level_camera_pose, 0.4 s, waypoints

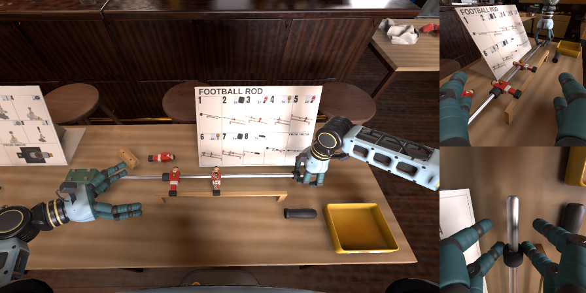R 284 612 319, 0 100 0, 2 0 -100, 50, tips 19 -33 131, 19 33 131, -19 19 134, -19 -18 134. L -240 497 218, 83 27 49, 51 0 -86, 112, tips 19 66 131, 19 -66 131, -19 -66 131, -19 66 131. Base. Head 0 54. Camera 691, 0 81 58, 100 0 0
R571653330500600500502500400050t500500500i500500500m500500500r500500500 L440624304583527549551500414112t500500500i500500500m500500500r500500500 B500500500 E500500

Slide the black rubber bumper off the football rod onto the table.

R595655330500600500502500400050m500487497r500511497 E500499
